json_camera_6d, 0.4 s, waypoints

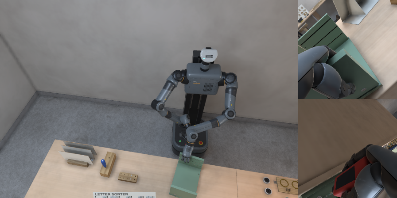R 351 387 1929, -33 76 -56, 84 50 18, 35, tips 7 21 122, 25 69 125, 6 75 125, -14 67 122. L 289 470 1766, 4 64 77, 34 -73 60, 18, tips 17 -35 123, 26 -70 125, 6 -70 125, -15 -70 121. Base. Camera 1778, -4 -64 -77
{"right": {"position": [0.351, 0.387, 1.929], "rotation": [-0.421, 0.416, 0.806, 0.844, 0.504, 0.181], "gripper": 0.035, "thumb": [0.007, 0.021, 0.122], "index": [0.025, 0.069, 0.125], "middle": [0.006, 0.075, 0.125], "ring": [-0.014, 0.067, 0.122]}, "left": {"position": [0.289, 0.470, 1.766], "rotation": [-0.941, -0.234, 0.244, 0.335, -0.730, 0.595], "gripper": 0.018, "thumb": [0.017, -0.035, 0.123], "index": [0.026, -0.070, 0.125], "middle": [0.006, -0.070, 0.125], "ring": [-0.015, -0.070, 0.121]}, "base": [0.000, 0.000, 0.000]}

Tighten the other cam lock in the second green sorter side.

{"right": {"position": [0.351, 0.386, 1.929], "rotation": [-0.421, 0.416, 0.806, 0.845, 0.504, 0.180], "gripper": 0.020, "thumb": [0.018, 0.065, 0.104], "index": [0.024, 0.041, 0.114], "middle": [0.006, 0.057, 0.119], "ring": [-0.014, 0.065, 0.121]}, "left": {"position": [0.290, 0.469, 1.766], "rotation": [-0.941, -0.233, 0.244, 0.335, -0.730, 0.595], "gripper": 0.012, "thumb": [0.017, -0.041, 0.123], "index": [0.026, -0.069, 0.124], "middle": [0.006, -0.069, 0.124], "ring": [-0.015, -0.070, 0.121]}, "base": [0.000, 0.000, 0.000]}
